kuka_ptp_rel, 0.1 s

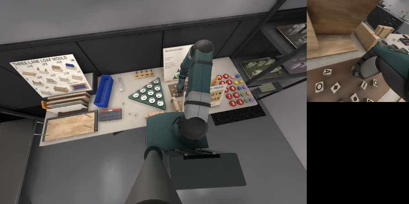R joints 13 68 86 59 -147, 447 -120 30, -10 -32 -94, -77 62 -13, 3, tips 15 34 125, 16 60 126, 6 43 74. Torso joints 827. Base. Head -3 68. Camera -3 170 893, 37 -2 -93, -5 -100 0

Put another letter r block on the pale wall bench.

GRIP(0.0)
SET_thumb({thumb_x 1.0, thumb_y 3.2, thumb_z -1.0})
SET_index({index_x 1.1, index_y -3.1, index_z -1.0})
